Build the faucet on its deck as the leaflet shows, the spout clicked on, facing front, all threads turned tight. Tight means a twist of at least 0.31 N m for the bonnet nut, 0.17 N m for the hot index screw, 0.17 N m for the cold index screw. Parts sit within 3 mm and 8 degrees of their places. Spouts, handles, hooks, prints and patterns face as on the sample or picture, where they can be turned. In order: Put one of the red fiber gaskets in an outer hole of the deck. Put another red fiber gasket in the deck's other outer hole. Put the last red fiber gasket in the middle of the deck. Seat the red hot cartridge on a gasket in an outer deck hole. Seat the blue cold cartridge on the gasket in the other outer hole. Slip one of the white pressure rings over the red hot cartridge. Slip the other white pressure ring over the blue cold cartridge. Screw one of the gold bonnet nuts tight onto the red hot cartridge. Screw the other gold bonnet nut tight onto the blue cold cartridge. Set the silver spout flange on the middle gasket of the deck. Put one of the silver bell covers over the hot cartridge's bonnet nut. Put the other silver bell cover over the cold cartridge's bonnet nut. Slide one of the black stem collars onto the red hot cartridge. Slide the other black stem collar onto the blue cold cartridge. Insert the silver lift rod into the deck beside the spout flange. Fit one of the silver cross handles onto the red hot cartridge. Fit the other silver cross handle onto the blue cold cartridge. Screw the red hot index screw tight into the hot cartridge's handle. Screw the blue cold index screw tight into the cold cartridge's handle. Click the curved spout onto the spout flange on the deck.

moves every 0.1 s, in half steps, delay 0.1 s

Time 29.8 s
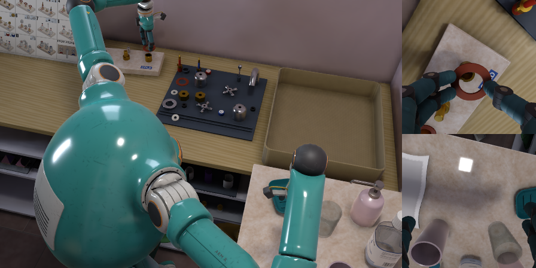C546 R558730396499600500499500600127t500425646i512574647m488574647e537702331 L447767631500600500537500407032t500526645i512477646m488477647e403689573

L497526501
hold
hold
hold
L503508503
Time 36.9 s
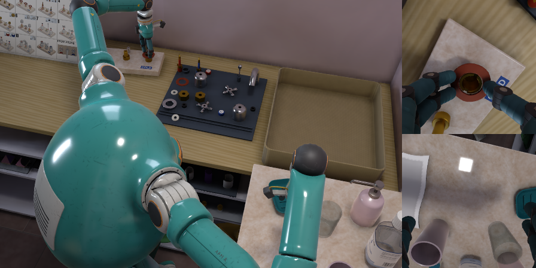C546 R558730396499600500499500600127t500425646i512574647m488574647e537702331 L447774632500600500536500407032t500525645i512476646m488477647e406691575

L500500500
L502498501
hold
hold
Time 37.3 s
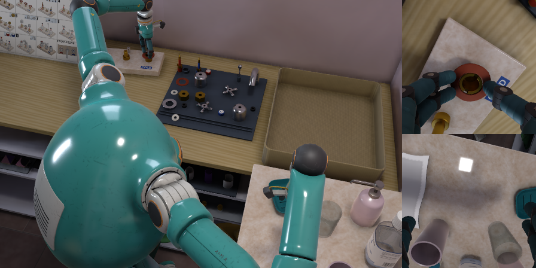C546 R558730396499600500499500600127t500425646i512574647m488574647e537702331 L447774632500600500536500407032t500526645i512476646m488477647e406691575

hold
hold
L502496501
L502492501
hold
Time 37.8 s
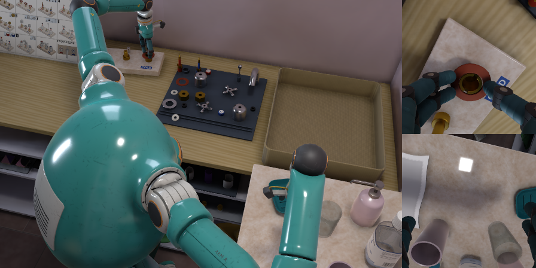C546 R558730396499600500499500600127t500425646i512574647m488574647e537702331 L447774632500600500536500407032t500526645i512476646m488477647e405691575

hold
hold
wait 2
L499502497
L501506498
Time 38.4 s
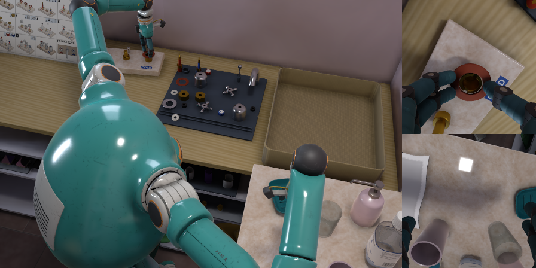C546 R558730396499600500499500600127t500425646i512574647m488574647e537702331 L447773632500600500536500407032t500526645i512476646m488477647e405691575

L500510500
L500512500
L500498500
hold
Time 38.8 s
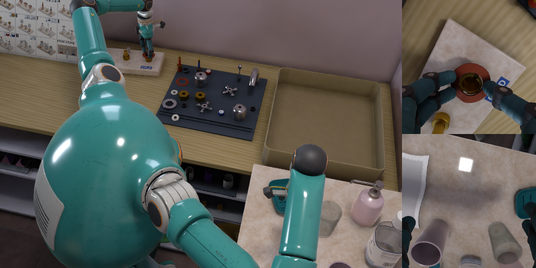C546 R558730396499600500499500600127t500425646i512574647m488574647e537702331 L447774632500600501536501407031t500525645i512477646m488477647e406691575

hold
hold
hold
hold
